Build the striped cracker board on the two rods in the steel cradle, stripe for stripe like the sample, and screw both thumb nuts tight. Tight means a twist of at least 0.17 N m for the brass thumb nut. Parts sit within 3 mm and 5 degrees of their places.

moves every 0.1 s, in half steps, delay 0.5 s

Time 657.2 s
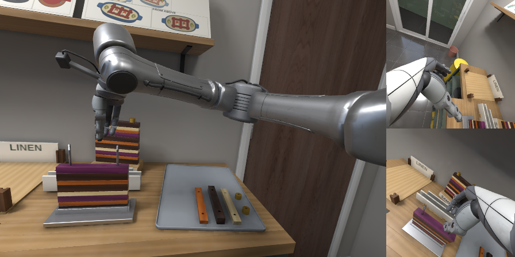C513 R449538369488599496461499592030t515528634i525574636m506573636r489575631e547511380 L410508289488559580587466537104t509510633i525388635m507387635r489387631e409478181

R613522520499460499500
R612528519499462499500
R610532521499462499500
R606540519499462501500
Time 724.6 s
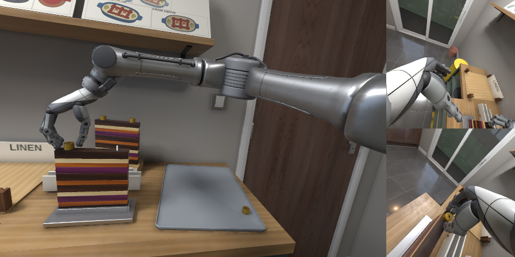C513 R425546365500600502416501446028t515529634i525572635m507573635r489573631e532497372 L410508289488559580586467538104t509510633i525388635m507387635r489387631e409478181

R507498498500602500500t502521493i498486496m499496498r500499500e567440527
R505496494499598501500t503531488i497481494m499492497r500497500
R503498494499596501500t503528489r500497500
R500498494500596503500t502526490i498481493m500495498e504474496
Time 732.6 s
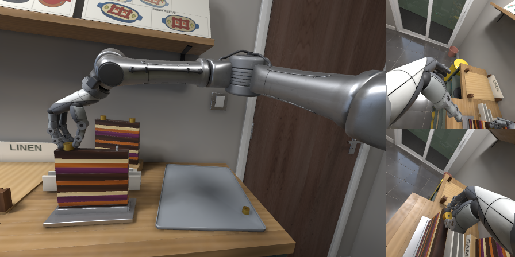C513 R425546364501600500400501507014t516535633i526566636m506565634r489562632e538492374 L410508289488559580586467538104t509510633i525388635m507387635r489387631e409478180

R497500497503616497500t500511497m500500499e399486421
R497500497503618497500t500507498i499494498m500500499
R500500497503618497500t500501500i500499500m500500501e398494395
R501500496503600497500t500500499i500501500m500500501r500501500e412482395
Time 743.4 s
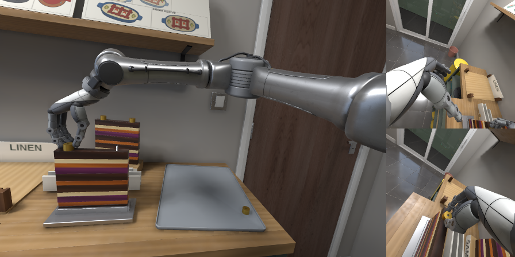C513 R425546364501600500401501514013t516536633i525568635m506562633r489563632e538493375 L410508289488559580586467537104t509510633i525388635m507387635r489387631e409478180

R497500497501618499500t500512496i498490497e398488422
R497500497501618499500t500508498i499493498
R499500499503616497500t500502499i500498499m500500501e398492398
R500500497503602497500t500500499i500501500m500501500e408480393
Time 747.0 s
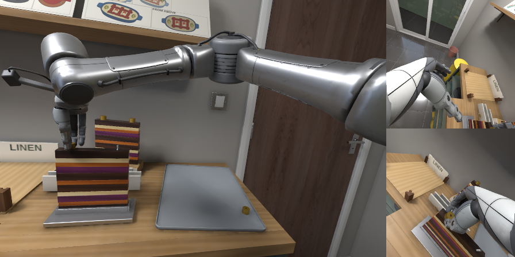C513 R425547364500600500467500594014t516537633i525567635m506568635r489564632e520484362 L411508289488559580586467538104t509510633i525388635m507387635r489387631e409478181

Rt500499500i500506501m499499499
Rt500499499i500504500r500502500
Rt500499499i500503500m500501499r500503500
Rt500497500i500503500m500503500r500503500
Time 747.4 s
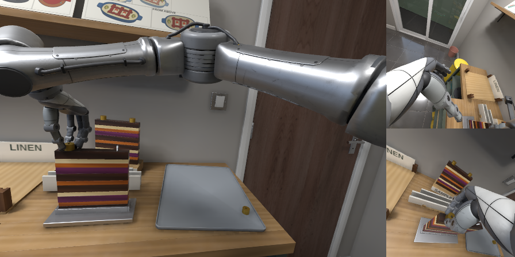C513 R423547364500600500519500598014t516537633i525563634m507571635r489564632e508486351 L410508289488559580586466538104t509510633i525388635m507387635r489387631e409478181

R503498500500498500500m500502500
R503498500500470500500t500497500r500503500e521490516
R504498501499428501500t500497501r500505500
R506496503499402501500i500501500m500500501
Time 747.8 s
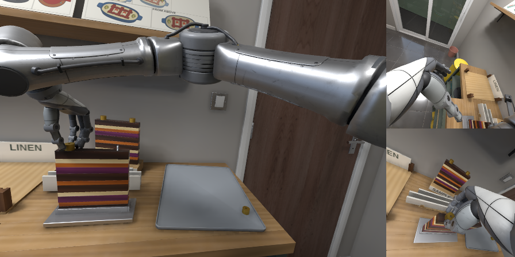C513 R424547364500600500520500598020t516534633i525569635m506570634r489566632e508486351 L410508289488559580586467538104t509510633i525388635m507387635r489387631e409478181

R509496502499394501500t500498501e582498568
R506498500500422503500
R504496498500464503500
R500498497499490501500
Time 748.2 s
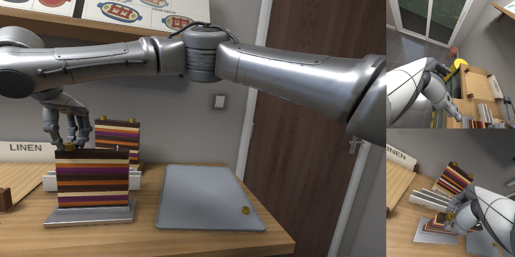C513 R424547364501600500497500600025t515531633i525572635m506572634r489570632e513484355 L410508289488559580586466537104t509510633i525388635m507387635r489387631e409478181

Rm501499500r500498500
R503498500t501504500i500497500m501496500r500495500
Rt501507500i500493500m500492500r500494500
Rt502510500i500490500m500495500r500494500
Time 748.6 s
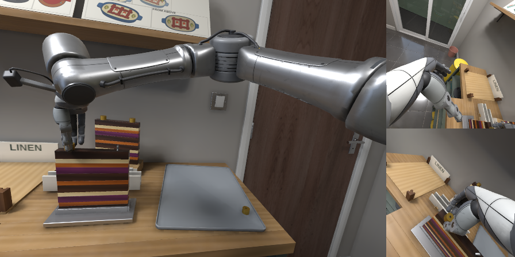C513 R425547364500600501446499584027t515529634i525572635m506572635r489573632e525484365 L411508290488559580587467538104t509510633i525388635m507387635r489387631e409478180

Rt500498500i500496500m500494500r500494500
Rt500507498i499498499m500497498
Rt502520493i498493497m499493497
Rt503530488i498488495m499492496
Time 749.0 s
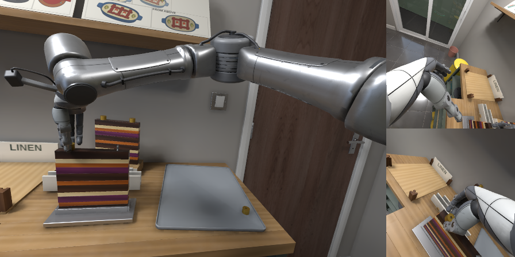C513 R424547364500600500446500584023t515531634i525571635m507570635r489570632e525484365 L410508289488559580586466538104t509510633i525388635m507387635r489387631e409478180

R506498500500502500500t503527489
R503498500500532500500t502521493i499490496m500490496r500498500
R503498500500572500500t501519493i499489496m500489496
R501498499500598500500t501522492i498488496m500488496e417506434
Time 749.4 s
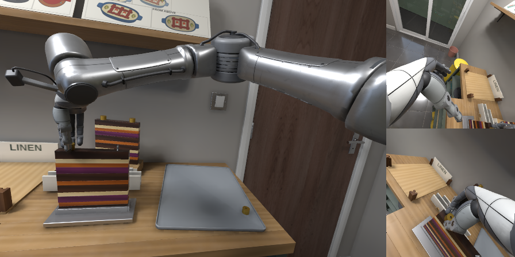C513 R424547364500600500446500584017t516533634i524565635m507567636r489563632e526484365 L410508289488559580586467537104t509510633i525388635m507387635r489387631e409478181

R501498499501604499500t502523492m500489496
R503498497501578499500t501511497i499495498m500495498
R504498498501536499500t500501500i501501500m499500500r500501500
Rt500500499i501502500m499500499
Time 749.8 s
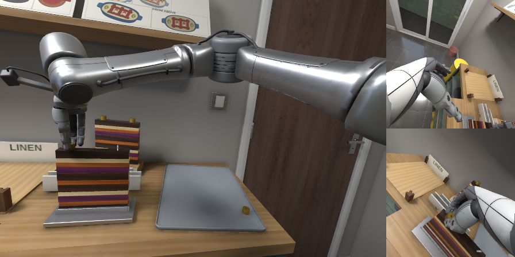C513 R424547364500600500467500594014t516536633i525564634m506568636r489561632e520484362 L410508289488559580586467538104t509510633i525388635m507387635r489387631e409478180

R507498501500502500500t500500499i500503500r500502500
Rt500500499m500500499r500502500
Rt500499500i500503500m500501500r500503500
Rt499496500i500504501m500504500r500505500
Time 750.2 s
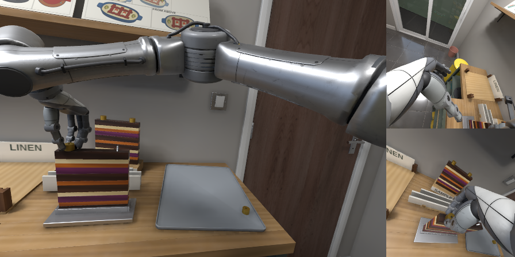C513 R424547364500600500519500598015t516535634i524563634m507570636r489561632e508486351 L410508289488559580586466538104t509510633i525388635m507387635r489387631e409478181

Ri500503500r500504500
Rt500498500m500503499
Rt500499500i500501500m500500499r500503500
R503498500500470500500i500502501r500505500
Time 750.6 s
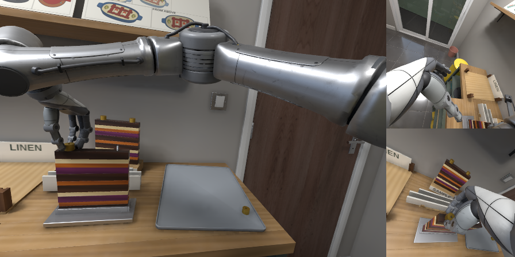C513 R424547364500600500519500598019t516534633i524566634m506571636r489564632e508486351 L410508289488559580586467538104t509510633i525388635m507387635r489387631e409478181

R503498500500428500500t500499501i500503501m500498500r500506500e552486547
R506498503499400501500t500499501r500504500
R509498502499394501500
R507498501500424503500
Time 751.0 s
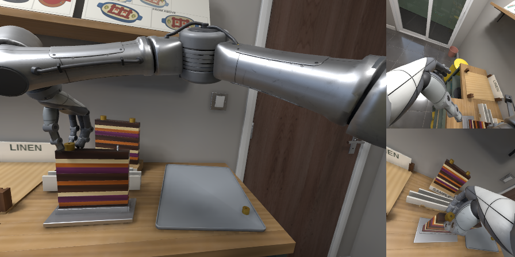C513 R424547364500600500519500598025t515530633i525569634m506575635r489568632e508486351 L410508289488559580586467538104t509510633i525388635m507387635r489387631e409478181

R504498498500464503500
hold
Rt500501500m500499500r500498500
Rt501505500i500496500m500496500r500495500
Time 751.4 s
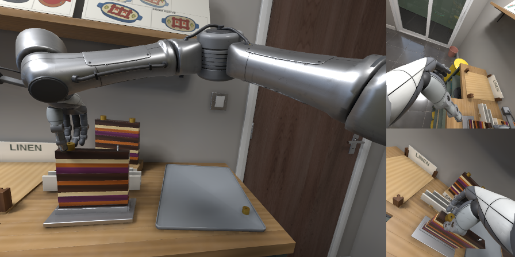C513 R424547364501600500460500592027t515529634i525572635m506573635r489574632e522484363 L410508289488559580587467537104t509510633i525388635m507387635r489387631e409478181

Rt501508500i500493500m500493500r500492500
Rt501505500i500490500m500493500
Rt500499500i501500500m500495500r500494499
R503498500t501510497i499495498m500498499
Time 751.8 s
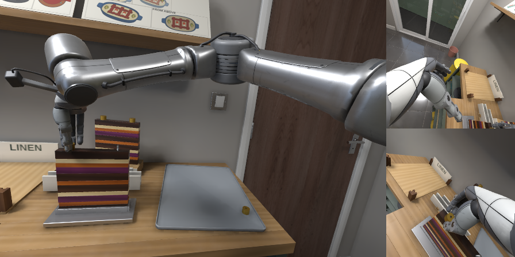C513 R424547364500600501446499584027t515529634i525572635m506573635r489574632e525485365 L410508289488559580586467538104t509510633i525388635m507387635r489387631e409478180

Rt503524492i498490496m500496497
Rt504535486i498482494m500492496r500499500
Rt504534486i498481493m500491496
R503498500499530499500t504532486i498478491m499489495r500499500e469496478
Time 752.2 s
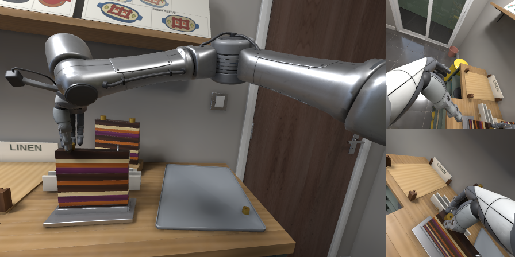C513 R424547364500600501446499584019t515532635i525568636m506567636r489565632e526485366 L410508289488559580586467537104t509510633i525388635m507387635r489387631e409478181

R501498499499572499500t503531486m499488495
R500498497500598500500t503530487m499487495
R501498496500604500500t502526489i497483494m500487495e409516424
R503496497501576499500t501512496i499495499m500494498
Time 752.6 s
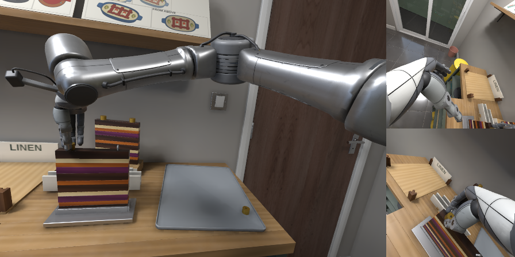C513 R424547364500600501446499584016t516536634i525570636m507568636r489563631e526485366 L410508289488559580586467538104t509510633i525388635m507387635r489387631e409478181

R504496498501536499500t500501500i500504501m500499500
Rt500500499i501504501m499499500r500501500
Rt500500499i500504500m499499499r500502500
R506498500t500500499i500503500m500500499
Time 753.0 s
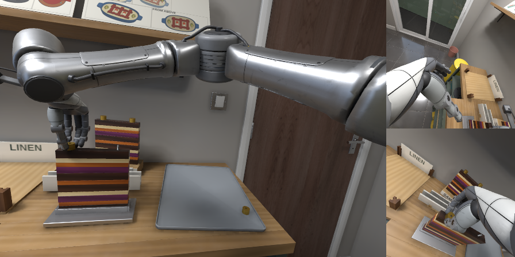C513 R424547364500600500494500600013t516537634i525564634m506569636r489562631e516485358 L410508289488559580586467538104t509510633i525388635m507387635r489387631e409478181

Rt500499500i500503500m500501499r500503500
Rt499497500i500504500m500503499r500505500
Rm500503499r500504500
Ri500502500
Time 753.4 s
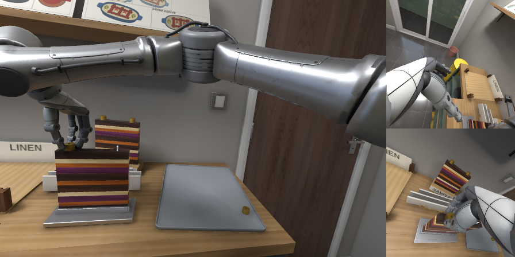C513 R424547364500600500519500598018t516535634i525567635m506572637r489563631e508486351 L410508289488559580586467538104t509510633i525388635m507387635r489387631e409478181

Rt500497500m500499500r500505500
R503498500500470500500m500498500
R503498500500428500500t500497501e552486547
R507498501499402501500
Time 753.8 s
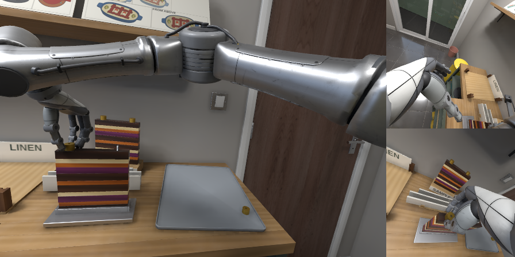C513 R424547364500600500519500598024t516533633i525572635m506574635r489568631e508486351 L410508289488559580586467538104t509510633i525388635m507387635r489387631e409478181

R509498502499394501500
R507498501499422501500
R504498498499464501500
hold
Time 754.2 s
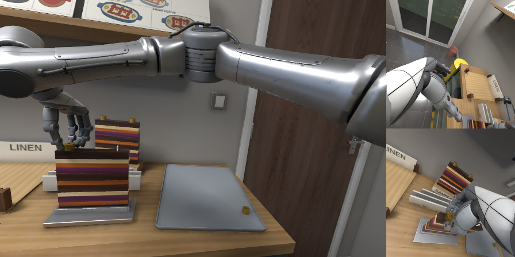C513 R424547364501600501496499600027t515530634i525572635m506573635r489572631e513484355 L410508289488559580586466537104t509510633i525388635m507387635r489387631e409478181

Rt500501500
R503498500t501505500i500497500m500496500r500497500
Rt501508500i500493500m500493500r500493500
Rt501505500i500490500m500490500r500490500
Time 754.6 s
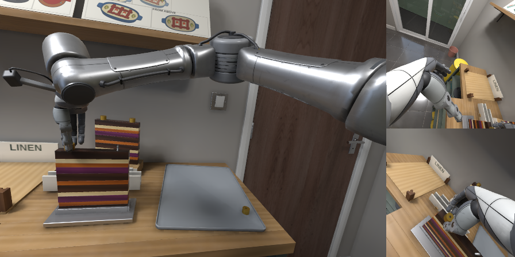C513 R425547364501600501446500584028t515529634i525572635m506573635r489573631e525484365 L411508290488559580587467538104t509510633i525388635m507387635r489387631e409478180

Rt500499500i500496500m500495500r500496500
Ri500496500m500501499r500496500
Rt501512497i499497499m500497498r500497500
Rt503525492i498490496m500494497
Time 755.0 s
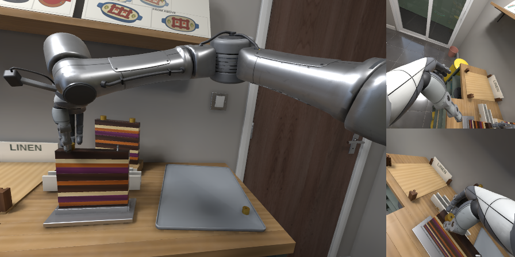C513 R424547364500600500446500584024t515531634i525571635m506571635r489571631e525484365 L410508289488559580586466538104t509510633i525388635m507387635r489387631e409478180

Rt503530489i497487494m500490496
R503498500500530500500t502523492i498489496m500490497e470498479
R501498501500572500500t502523492i498488495m500489496
R501498499500600500500t502526490i498486495m500488496
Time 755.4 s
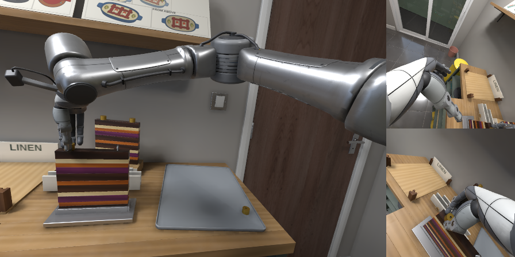C513 R424547364500600500446500584017t516533634i525563635m506568635r489563631e525484365 L410508289488559580586467538104t509510633i525388635m507387635r489387631e409478181

R500498497501606499500t502526490e409516422
R503498497501578499500t501512496i499494498m500495498
R504498498503536500500t500499500i500502500m499500500
Rr500501500
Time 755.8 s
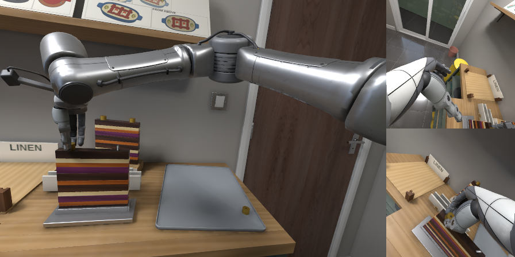C513 R424547364500600500466500594014t516536634i525563635m507568636r489561631e520484362 L410508289488559580586467538104t509510633i525388635m507387635r489387631e409478181

Rt500498500i500504501m499500500
Rt500499500m500501500r500502500
Rt500498500i500503501m501502500r500503500
Rt499495500i500507500m501505500r500507500
